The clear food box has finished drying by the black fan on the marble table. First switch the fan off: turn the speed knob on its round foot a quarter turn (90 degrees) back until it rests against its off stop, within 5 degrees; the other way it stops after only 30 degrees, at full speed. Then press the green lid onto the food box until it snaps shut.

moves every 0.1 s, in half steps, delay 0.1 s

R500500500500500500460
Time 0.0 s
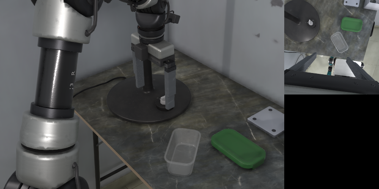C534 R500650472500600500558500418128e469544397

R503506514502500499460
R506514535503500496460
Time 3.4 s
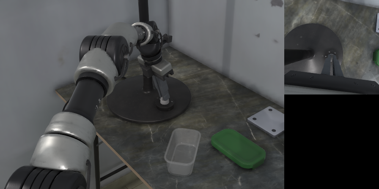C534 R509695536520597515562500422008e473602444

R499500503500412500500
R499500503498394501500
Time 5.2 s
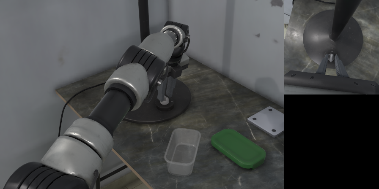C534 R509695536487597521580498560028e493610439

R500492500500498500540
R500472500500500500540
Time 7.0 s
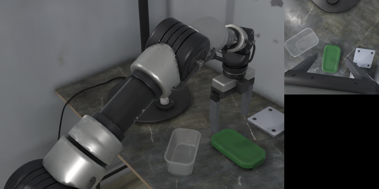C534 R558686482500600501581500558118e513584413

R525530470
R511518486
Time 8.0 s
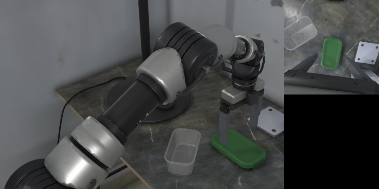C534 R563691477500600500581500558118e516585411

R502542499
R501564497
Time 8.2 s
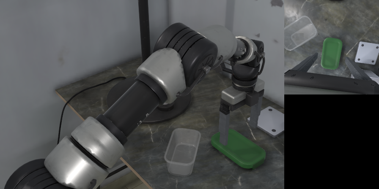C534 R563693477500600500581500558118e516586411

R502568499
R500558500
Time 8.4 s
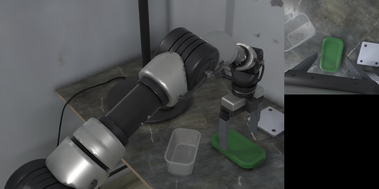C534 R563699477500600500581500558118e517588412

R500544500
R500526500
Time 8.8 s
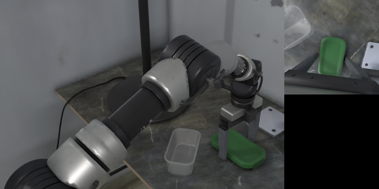C534 R563706477500600500581500558118e518593413

R500502500500500500460
R500500500500500500460
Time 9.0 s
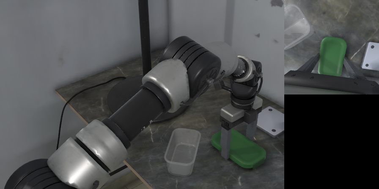C534 R563707477500600500581500558097e518594414

R500496500500500500490
R500478500500500500490
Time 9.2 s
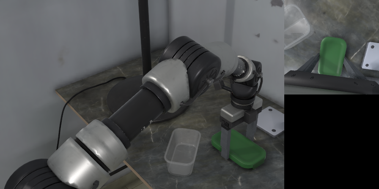C534 R563707477500600500581500558097e518594414

R500452500500500500490
R500418500
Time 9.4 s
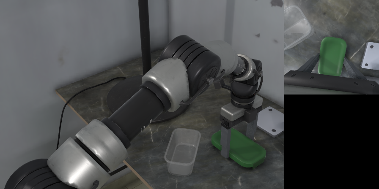C534 R563705477500600500581500558097e518593413

R495398498500504500500
R471398496501516497500
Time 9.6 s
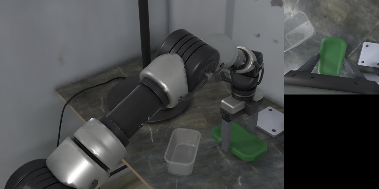C534 R563697477500600500582500558097e517590412

R445418494502532495500
R422450492503544492500
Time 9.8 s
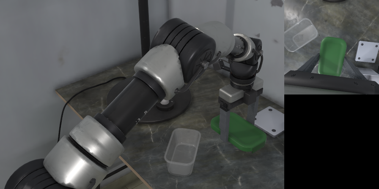C534 R560688476501600501585498553097e515583410

R411476488503552492500
R405494484503556492500
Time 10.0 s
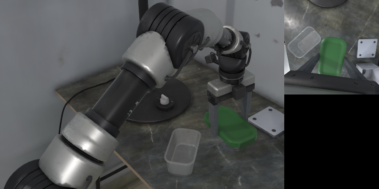C534 R553684476504600502591495540097e509574409

R405498484503556492500
R405500484502556490500
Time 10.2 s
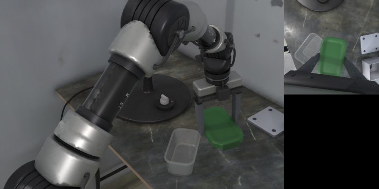C534 R544684474508600502597492523097e503568409

R407504484501554488500
R410510484499552489500
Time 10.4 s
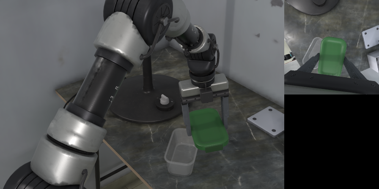C534 R536684473511599501599489506097e495563409

R419516485498548492500
R434520488497540495500
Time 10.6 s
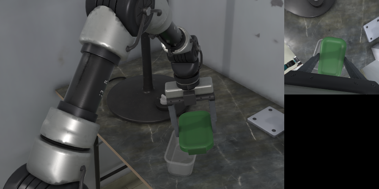C534 R528685471514599499598486490097e488559411

R451518491497530495500
R473512495
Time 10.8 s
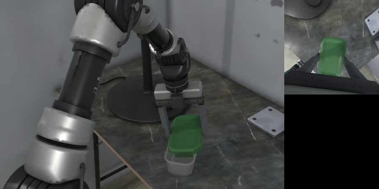C534 R522686470516599496596484478097e483558413

R488506499
R497502499
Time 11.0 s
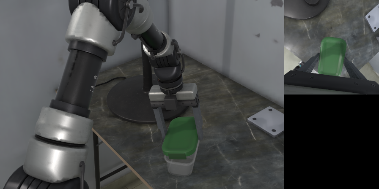C534 R520687470517598495595482474097e480558414

hold
hold
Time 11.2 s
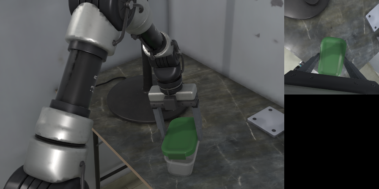C534 R519688470517598495595482474097e480559414

hold
hold
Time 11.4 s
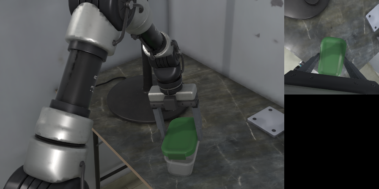C534 R519688470517598495595482474097e480558414

hold
hold
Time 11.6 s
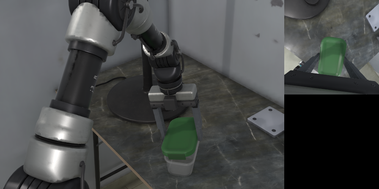C534 R519688470517598495595482474097e480558414

hold
hold
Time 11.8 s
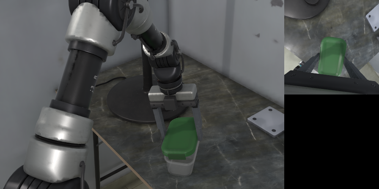C534 R519688470517598495595482474097e480558414

hold
hold
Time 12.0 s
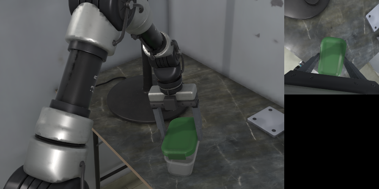C534 R519688470517598495595482474097e480558414

hold
hold
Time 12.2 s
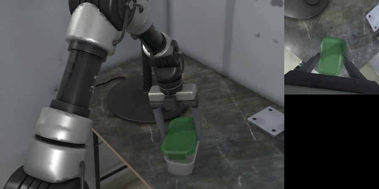C534 R519688470517598495595482474097e480558414

hold
hold
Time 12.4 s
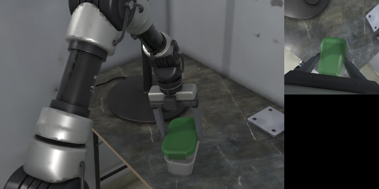C534 R519688470517598495595482474097e480558414

R500506500503502501500
R500512500504502503500
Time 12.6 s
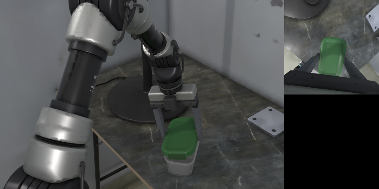C534 R519688470517598495595482474097e480558414

R499520498
R500522500
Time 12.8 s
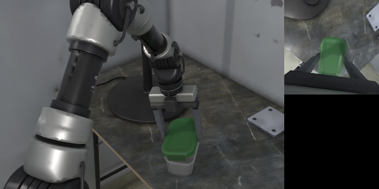C534 R519689470516599496595484473097e480559414

R500522500
R502518499
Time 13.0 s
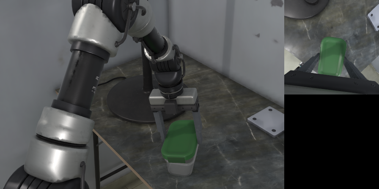C534 R519691470516599496595484473097e481559415

R504512498
R508508498
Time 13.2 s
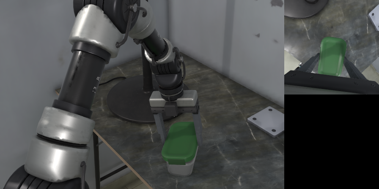C534 R520693470516599496595484473097e481560416

R508506498502500504500
R506508499503500510500
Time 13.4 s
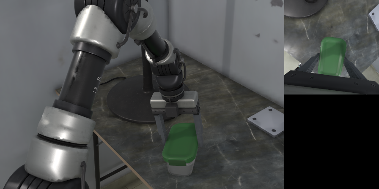C534 R520693470515599496595484473097e482561416

R504510498504500513500
R502512499504500518500
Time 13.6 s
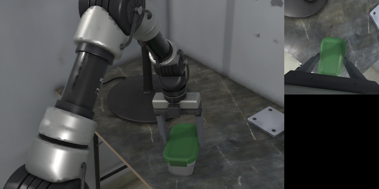C534 R521694470512599497595488473097e484561415

R500512500504500518500
R500512500504500518500
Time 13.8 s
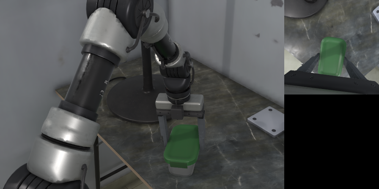C534 R521695469507600499596493472097e487562414

R498514501504500513500
R500518500
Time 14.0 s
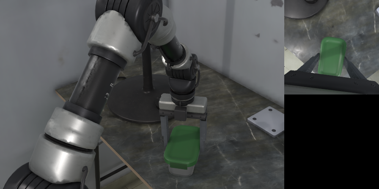C534 R521696470501600500596499472097e491563413

R500518500502500504500
R500522500
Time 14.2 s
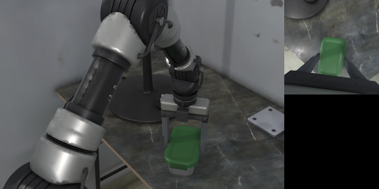C534 R521697470499600501596501472097e494564413

hold
R500518500
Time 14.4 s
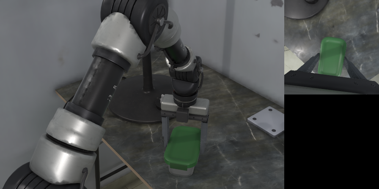C534 R521697470499600501596501472097e494564413

R500510500
R500500500
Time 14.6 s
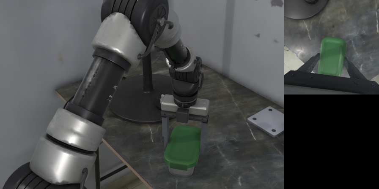C534 R521697470499600501596501472097e494564412

R500494500
R500488500
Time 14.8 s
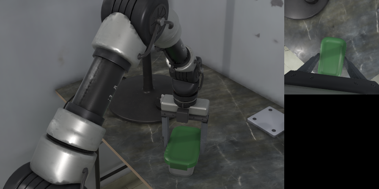C534 R521697470499600501596501472097e494564412

R500488500
R500492500
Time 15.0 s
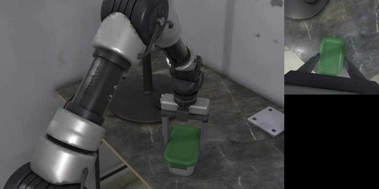C534 R521696470499600501596502472097e494564412

hold
hold
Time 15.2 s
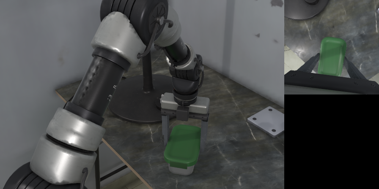C534 R521696470499600501596501472097e494564412

hold
hold
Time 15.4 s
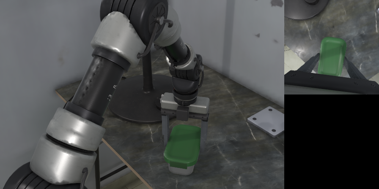C534 R521695470499600501596501472097e494563412

hold
R500506500
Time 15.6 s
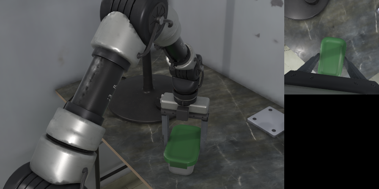C534 R521695470499600501596501472097e493563412

R500512500
hold
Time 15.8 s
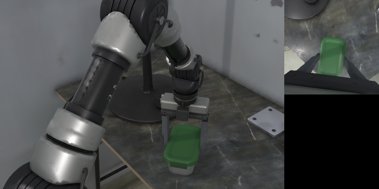C534 R521696470499600501596501472097e494564412

R500506500500500500525
hold
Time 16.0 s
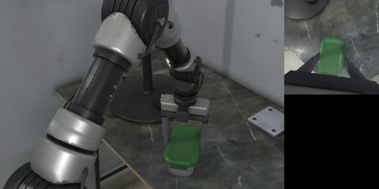C534 R521697470499600501596501472098e494564412

hold
hold
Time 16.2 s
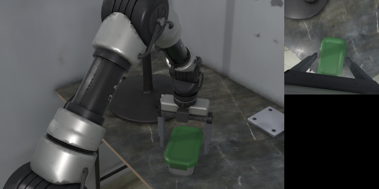C534 R521697470499600501596501472122e494564412

R500496500
R500478500
R500454500
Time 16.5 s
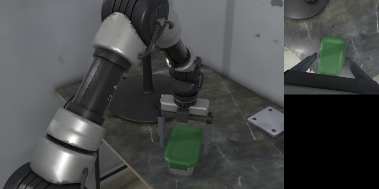C534 R521697470499600501596501472122e494564412

R500424500
R500402500
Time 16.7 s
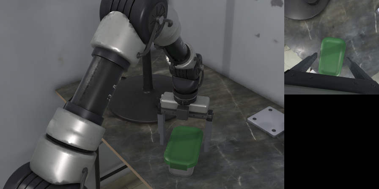C534 R521694470499600501596501472122e493562411

R500392500
R500396500
